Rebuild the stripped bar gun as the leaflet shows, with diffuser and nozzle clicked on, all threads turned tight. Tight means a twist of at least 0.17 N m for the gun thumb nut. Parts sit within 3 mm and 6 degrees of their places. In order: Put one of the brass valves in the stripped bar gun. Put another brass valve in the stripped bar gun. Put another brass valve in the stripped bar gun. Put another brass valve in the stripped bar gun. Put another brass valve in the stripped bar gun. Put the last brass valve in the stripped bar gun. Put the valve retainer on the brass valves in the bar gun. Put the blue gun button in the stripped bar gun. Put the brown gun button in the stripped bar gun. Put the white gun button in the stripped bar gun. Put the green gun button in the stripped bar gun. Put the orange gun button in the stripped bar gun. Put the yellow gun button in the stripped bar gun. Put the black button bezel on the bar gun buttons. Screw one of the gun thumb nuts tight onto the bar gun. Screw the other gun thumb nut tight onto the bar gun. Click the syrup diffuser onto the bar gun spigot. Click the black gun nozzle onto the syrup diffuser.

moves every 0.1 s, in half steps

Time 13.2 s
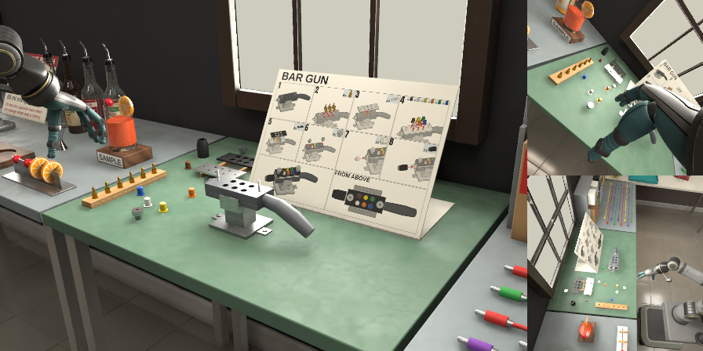C522 R410579487500600500561500580081t513490603i518589604m503590605e325538434

R502500501
B502497500
B508490500
B517480499
B525469498
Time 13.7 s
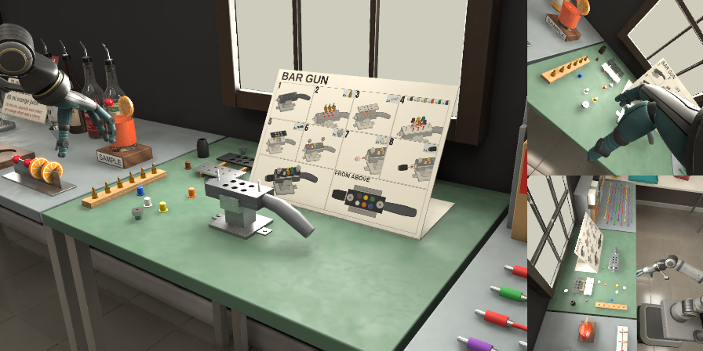C522 R415578487501600500561500580081t513490603i518589604m503590605e330538435

B532461498
B536455498
R502500501 B539451498
B541450498
B540451498
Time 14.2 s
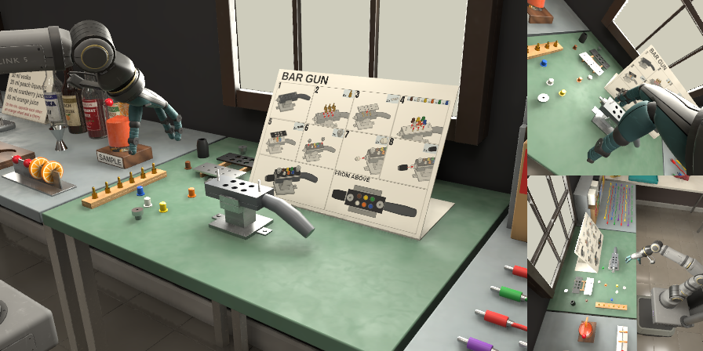C522 R446579487500600500561500579081t513490603i518589604m503590605e360538435

B537454498
B533459498
B527467498
B519476499
B511487500
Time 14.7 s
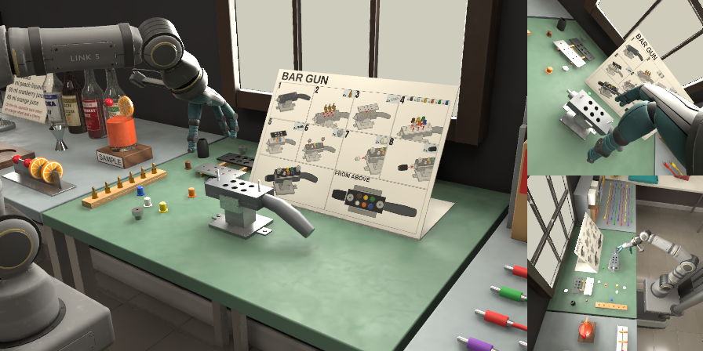C522 R473579487500600500562500579081t513490603i518589604m503590605e385538436

hold
hold
hold
hold
hold
hold
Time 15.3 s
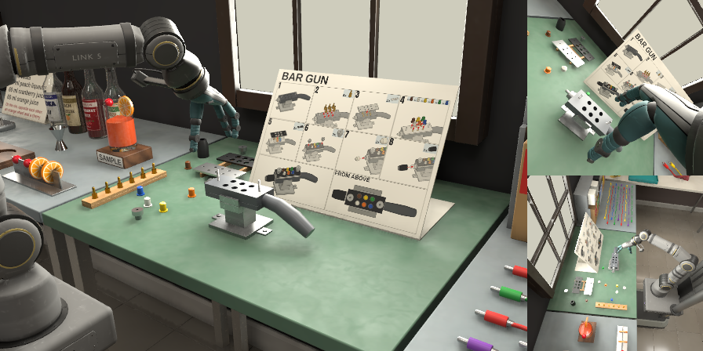C522 R473579487500600500562500579081t513490603i518589604m503590605e387538436

Ri498500500m500490501
Ri497500500m500463490
Ri496500500m501451469
Ri497500500m502463462
Rm501484471
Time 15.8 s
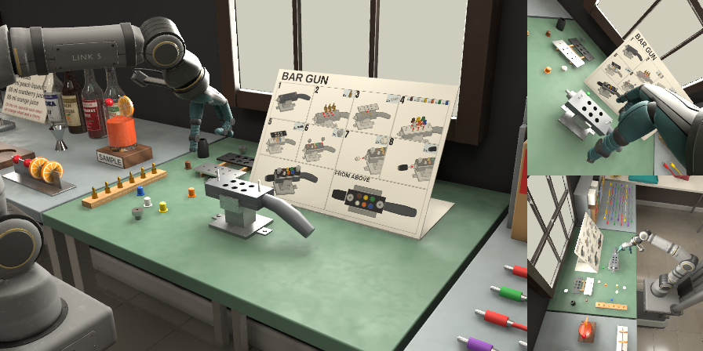C522 R473579487500600500562500579063t513490603i514589604m504541578e387538436

Rm501496487
Rm500498494
Rm500499496
R495502513500498500500t500505501i499496501
R480508537500492500500t500510501i499490501
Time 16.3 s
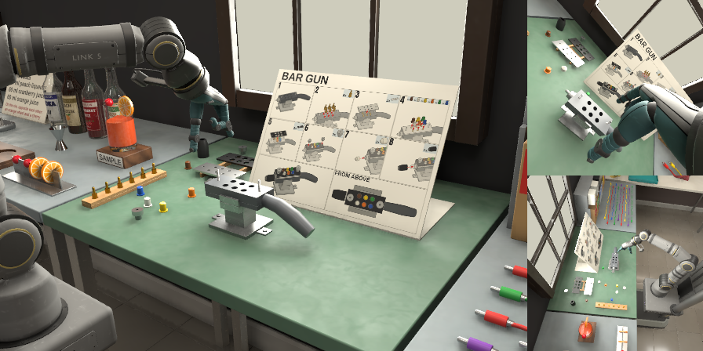C522 R473579487500600500562500579059t513491604i513588604m505536563e387538436

R464516566500486500500t500512501i500488501
R450524591500482500500t500513500i500487500
R443530605500480500500t500512500i500488500
R440536612500480500500t500512500i500488500
R440540612501480498500t500513500i500488500
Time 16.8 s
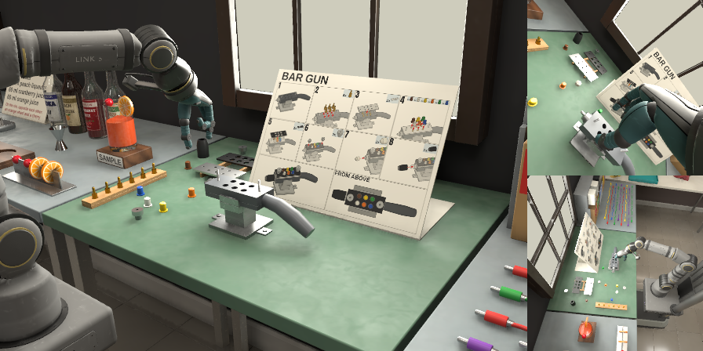C522 R464584505501600500552500585030t513510605i513568605m505536563e387538437

R439542612501480498500t500504500i500499500
R439544612502480501500t500511498i501489498m500500499
R437544611502480501500t500499500i500498500m500501500
R437544609502482501500t500503500i500497500
R437544609500482500500t501514497i501487497m500500499
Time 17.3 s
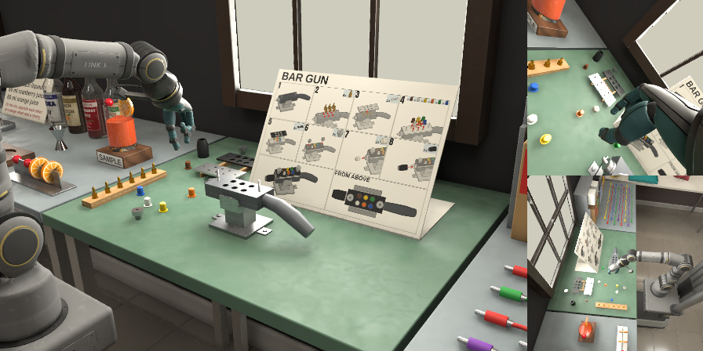C522 R451593528501600500540500592018t513518604i513560605m505537562e391537444

R435544609500482500500t500501500i500499500m500500501
R435544609500482500500t501509498i501491498m501500500
R435544609502484501500t499494502i499506502m500500501
R434544608502484501500i499505501
R434546608502484501500
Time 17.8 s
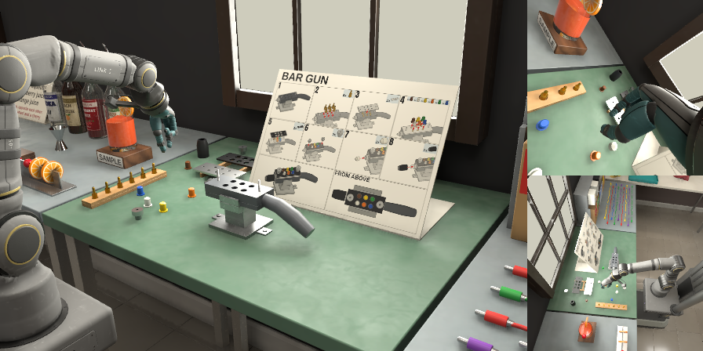C522 R437602550501600500528500596011t513522604i513556605m505537563e397539456

R434548606500482500500t500498500
R440554595499482502500
R453558577499482502500
R467550552501484503500
R484532528502490501500
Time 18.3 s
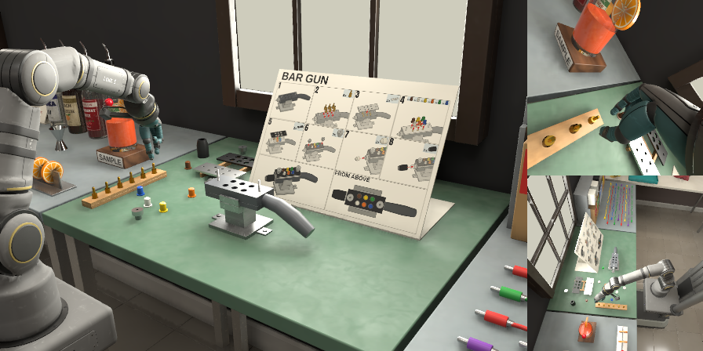C522 R426613569500600499516501599014t513520604i513558605m505537563e401544471

hold
hold
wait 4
R503498499
hold
hold
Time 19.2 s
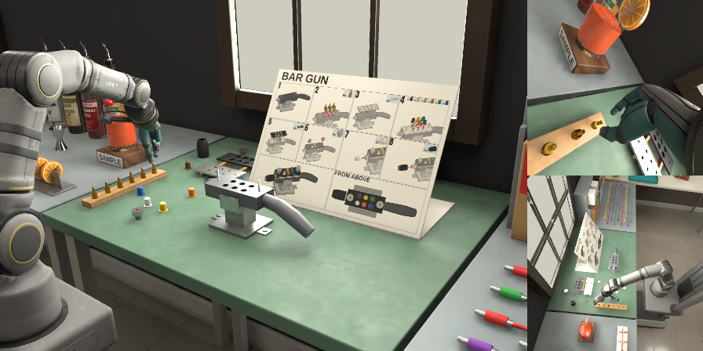C522 R425615570500600500514500599015t513520604i513558605m505537563e401545472

R501510498t500506500i500496500
R499520497
R496528499i500495500
R498528499t500505500i500495500
R500520500t500504500i500495500
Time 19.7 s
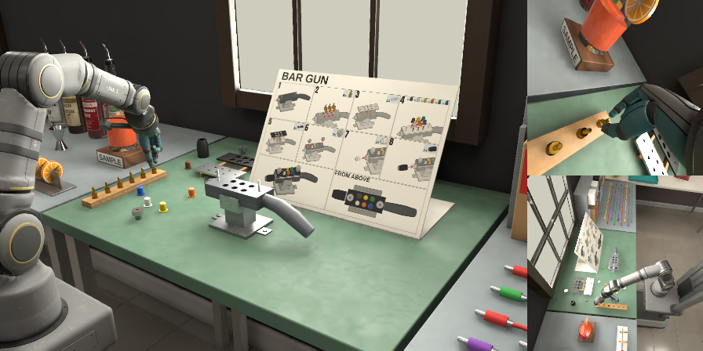C522 R424619570500600500514500599005t513527605i513552605m505536563e401545473

Rt500504500i500495500
Rt500505500i501495500
Ri501495500
R501496498t500505500i501495500
R501492498t500502499i500497499
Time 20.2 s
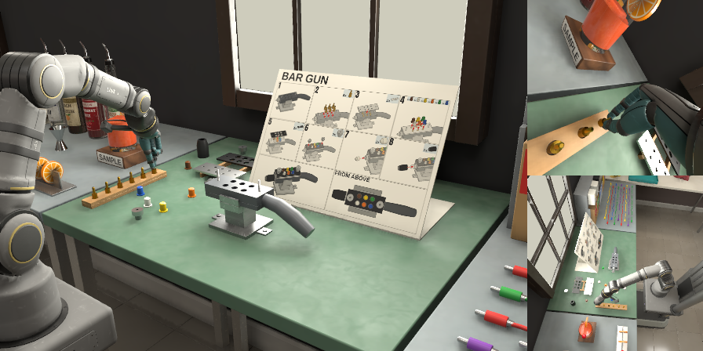C522 R425619570500600500514500599000t513532605i514547606m505536563e402546473

R501484498t500503499m500500498
R503476497
R516462485503498499500m500500498
R535454468504498495500m500500498
R558452444504496495500
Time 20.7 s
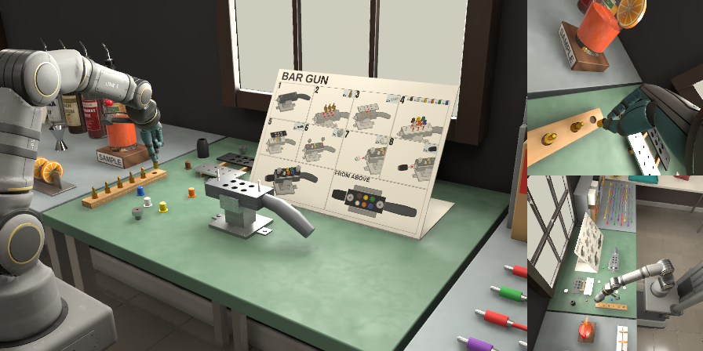C522 R428613567502600501513499599000t513532605i513547606m505537560e401544470

R577458428504496495500
R589464417503494497500
R595470413503494497500
R594472410501494498500
R594472410501494498500
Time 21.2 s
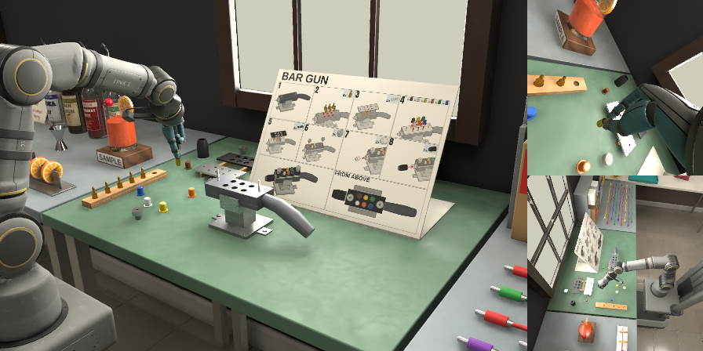C522 R444607552504600504510496599000t513532605i513547606m505537559e402541460

R592472410500492500500
R593472408498492499500
R590472405498490499500
R586470403498490499500
R583470400499490502500
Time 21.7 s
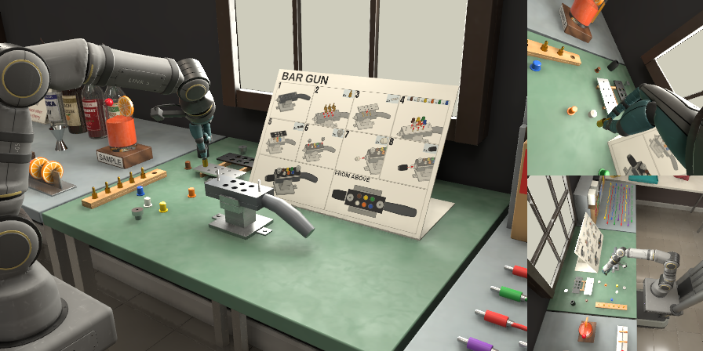C522 R464600530504600503503497600000t513532605i513547606m505537559e404540455

R579470399497488501500
R574472395497486503500
R568478395497484503500
R553494406496482505500
R539510427494482506500
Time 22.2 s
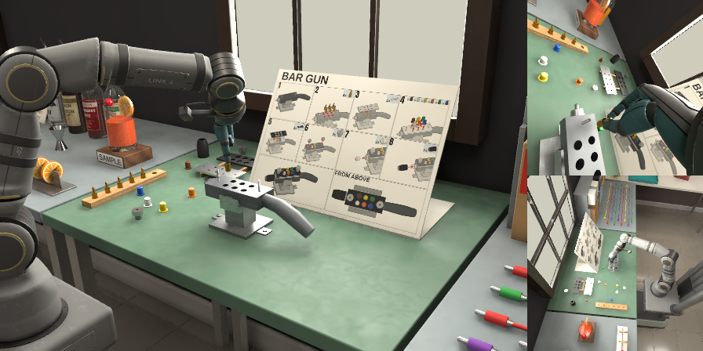C522 R478596510502600502492498600000t513532605i513547606m505537559e410541453

R523514455494486504500
R509510480497492503500
hold
hold
R502500501
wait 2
R504502501501500503500
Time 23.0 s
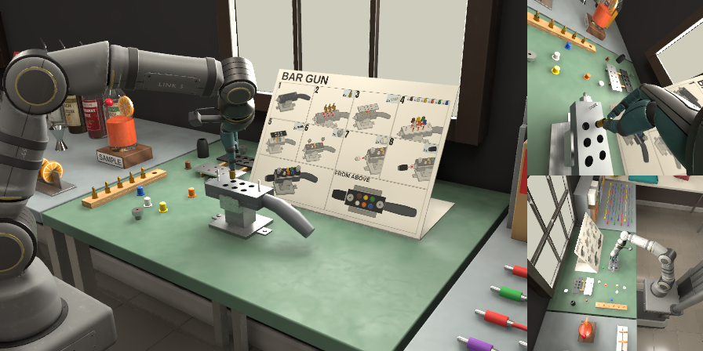C522 R480598505500600500487500599000t513532605i513547606m505537559e413542453

R505508504
R503512503
R501518503
R500520500
R500522500
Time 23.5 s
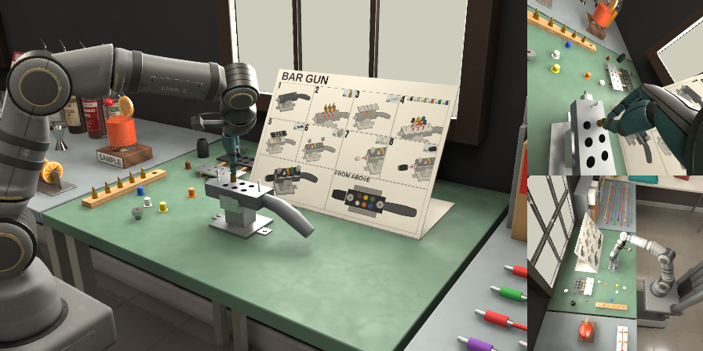C522 R480601506499600501487499599000t513532605i513547606m505537559e414543454

R500520500
R500516500
R502510501
hold
hold
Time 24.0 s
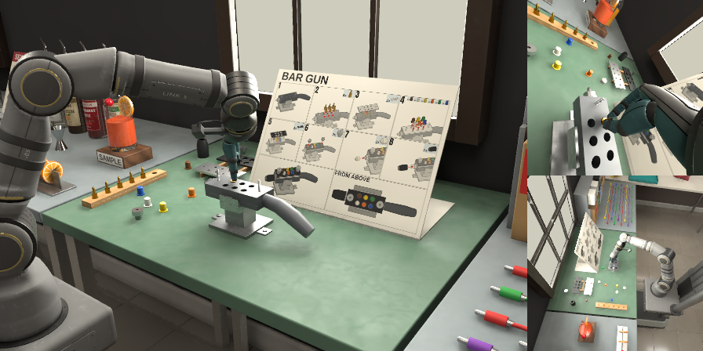C522 R480604506499600501487499599000t513532605i513547606m505537559e415543454

hold
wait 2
R500500500
hold
hold
Rt500501500i500499500
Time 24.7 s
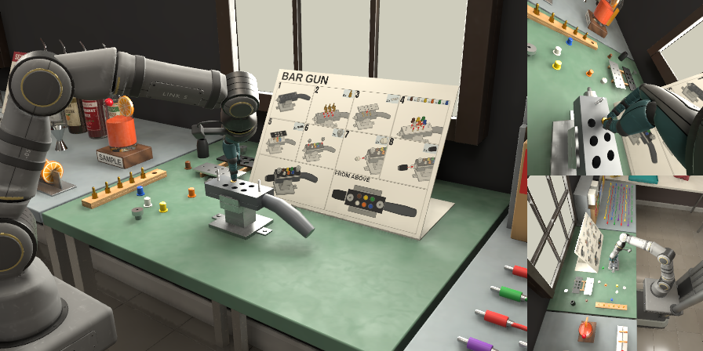C522 R480604506499600501487499599000t513532605i513547606m505537559e415543454

R500498500t501500500i500499500
R500496500t500499500i500501500
R500494500t500498500i500502500
R500486500t500498500i500503500
R497474503t500497500i500503500
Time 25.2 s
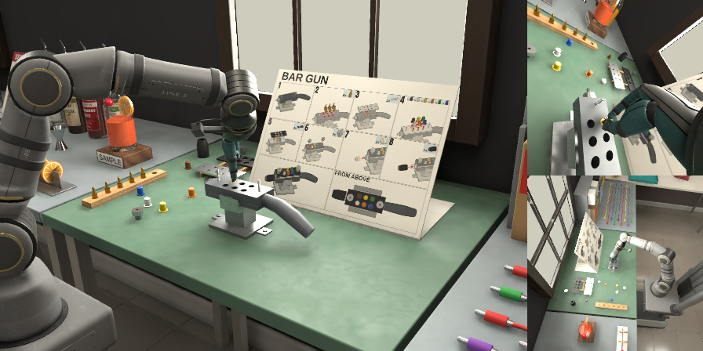C522 R480603506499600501487499599001t513529605i513550606m505537559e415543454

R484460520t500492500i499508500m500500501
R464454542498502499500t500491500i499509500m500500502
R437464569
R416480587m500500502
R403498597
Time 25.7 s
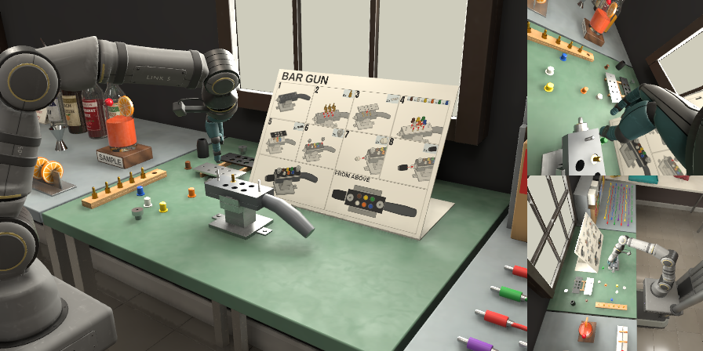C522 R469596517499600500488500599015t513520605i513559606m505537562e409541454

R396510599500502500500
R395520596
R391528595
R390532592
R390534592
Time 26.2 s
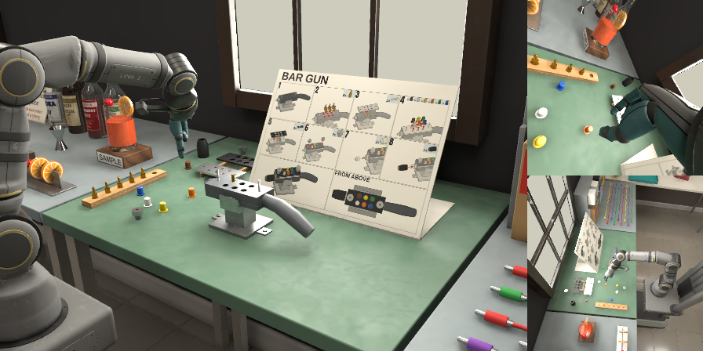C522 R447601537499600499489501599015t513520605i513559606m505537562e402539455

R392534593
R394534594
R394536594501498498500
R399540591
R414546580
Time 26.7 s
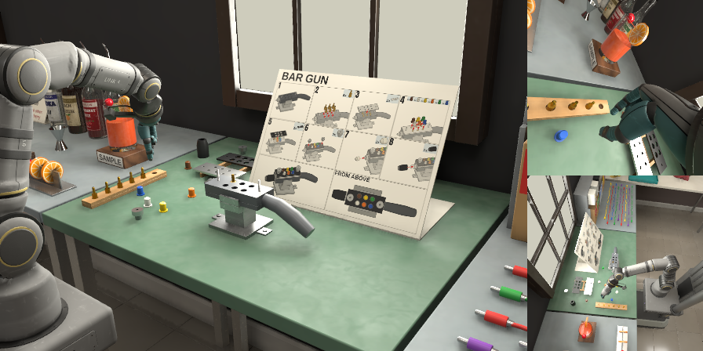C522 R426608556500600499488501599015t513520605i513559606m505537562e401541461

R435550562503498499500
R460538539
hold
hold
hold
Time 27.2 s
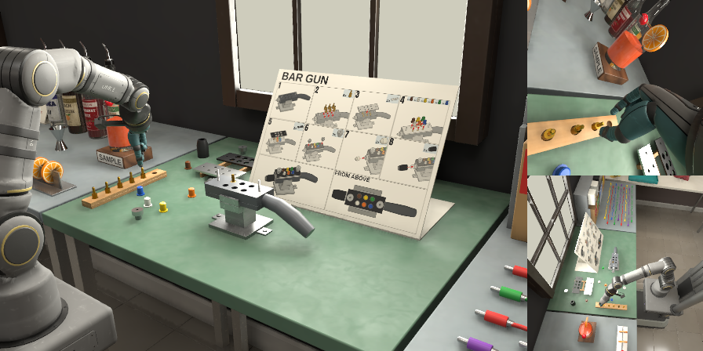C522 R419614563500600500488500599015t513520605i513559606m505537562e402543467

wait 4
R503498499
hold
hold
R503512499t500507500i500493500
R503524499
R503532499t500507500i500493500
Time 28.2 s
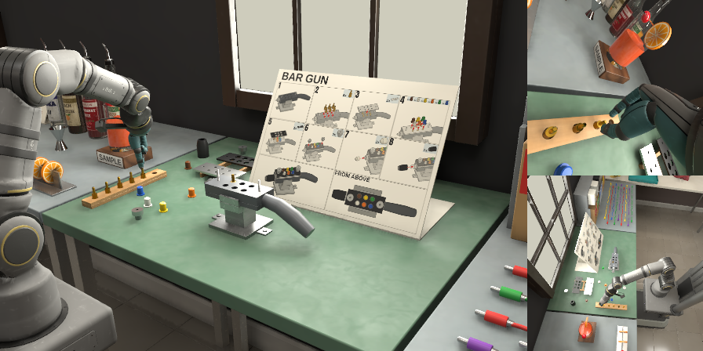C522 R419616563500600500487500599007t513526605i513553606m505537562e402543467

R503528499t500506499i501493499
R501518498t500506500i501493500
R501510498t500505500i501494500
Rt500505500i501494500
Rt500502499i500496499
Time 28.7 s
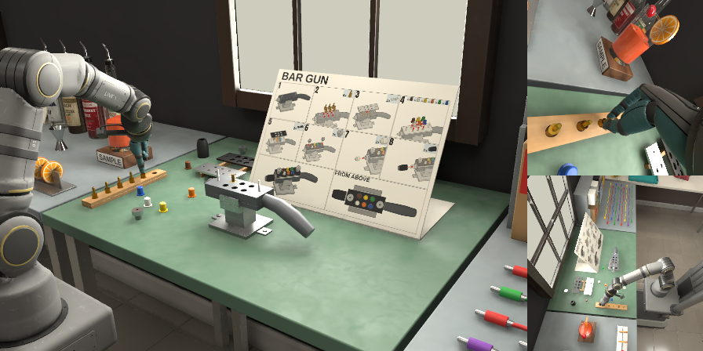C522 R419619563500600500488500599000t513531605i514547606m505537562e403543468

Rt500503498i500495498m500500499
Rm500500498
R502498501i501497499
R502492501m500500498
R502484501
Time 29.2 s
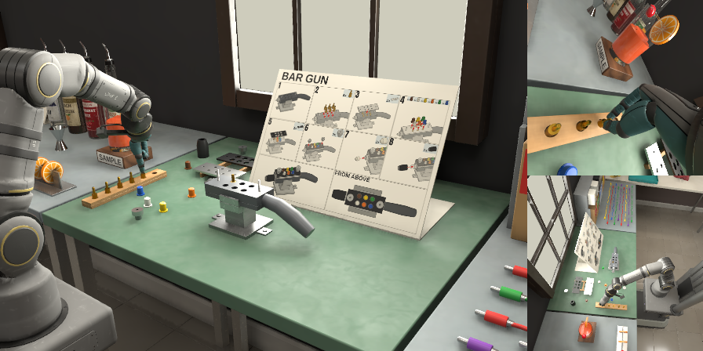C522 R419619563500600500488500599000t512531604i514546606m505537560e403543468

R503474497
R514462484499500502500
R529450466
R549444441
R564444423
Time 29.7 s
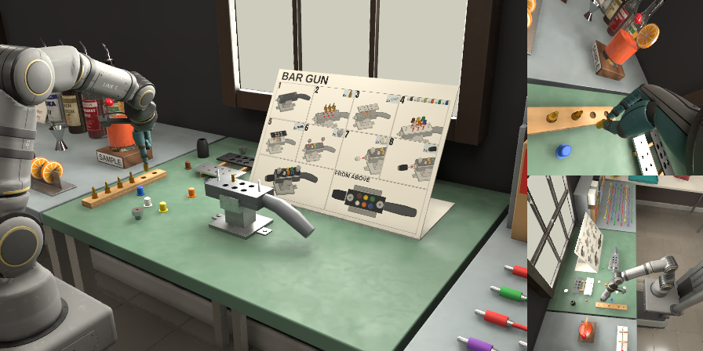C522 R424611557500600500488500599000t512531604i514546606m505537560e402541463

R574448412
R578450407498500499500
R581454406
R581456404t501503500
R583458405
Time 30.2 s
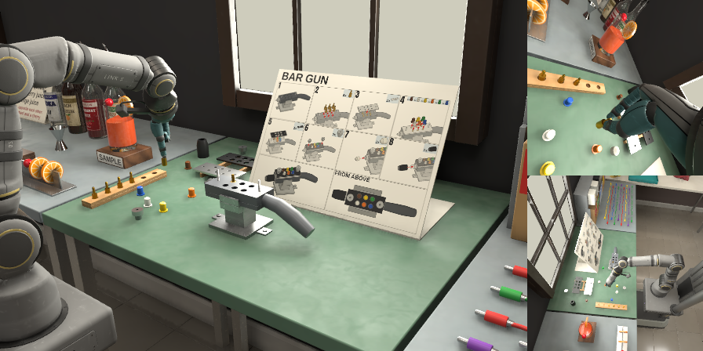C522 R440601537500600499488501599000t512531605i514546606m505537560e398539453

R584458407
R586458408
R588460408
R588464408
R590468409
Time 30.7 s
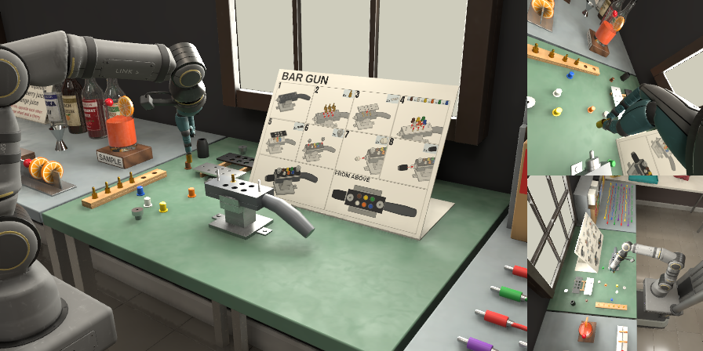C522 R456593520500600499488501599000t513531605i514546606m505537560e399538450

R594476410
R593488412
R583510423502500501500
R566532441
R541542464
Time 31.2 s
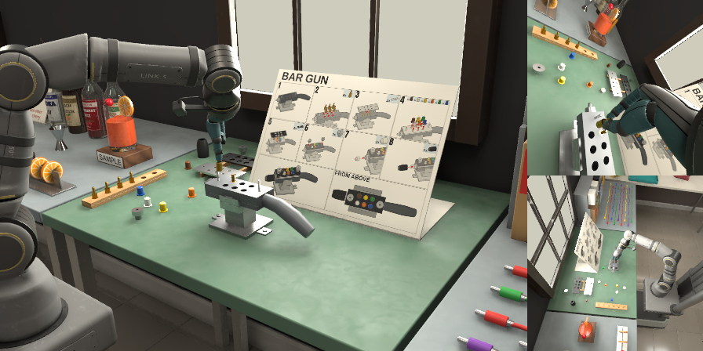C522 R474592503500600500487500599000t513531605i514546606m505537560e407540451

R521542482
R506528494
hold
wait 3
R502500501
R502502501502500501500
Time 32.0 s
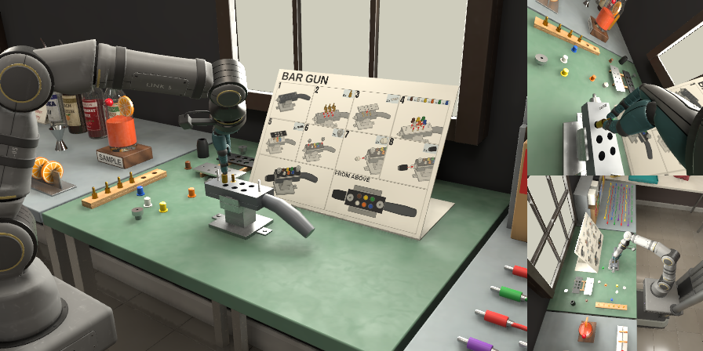C522 R476598501500600500488500599000t513531605i514546606m505537560e409541451

R504504501504500501500
R504508501506500502500
R502512501
R502516501
R499520502
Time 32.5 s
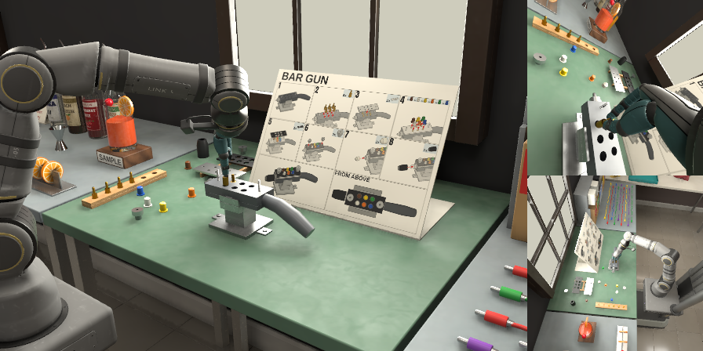C522 R477600501499600503488497599000t513531605i514546606m505537560e410541452

R499522502
R500522500
R502518501
hold
hold
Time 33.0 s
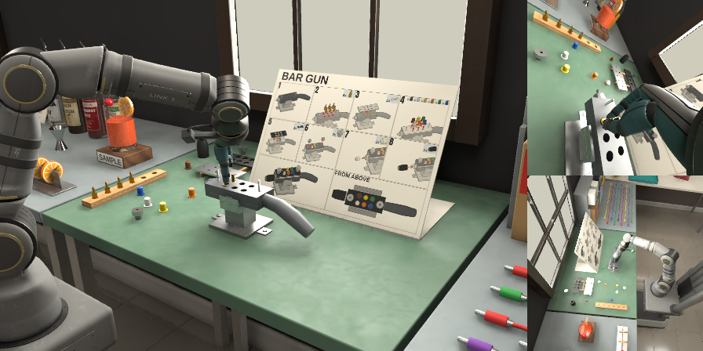C522 R477604501499600503488497599000t513531605i514546606m505537560e411541452

R500500500
hold
hold
hold
hold
hold
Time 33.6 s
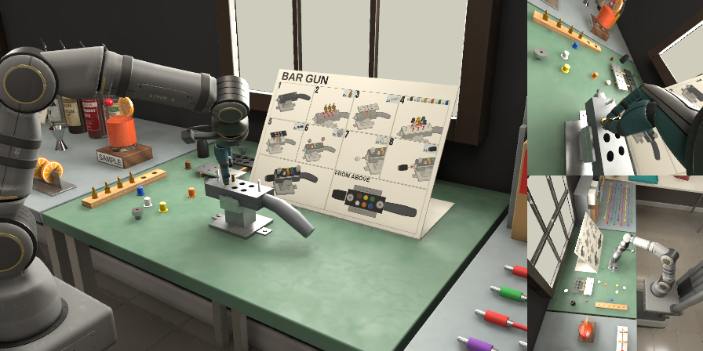C522 R477604501499600503488497599000t513531605i514546606m505537560e410541452

R499500502
hold
hold
hold
hold
R500498500t501502499i500498499
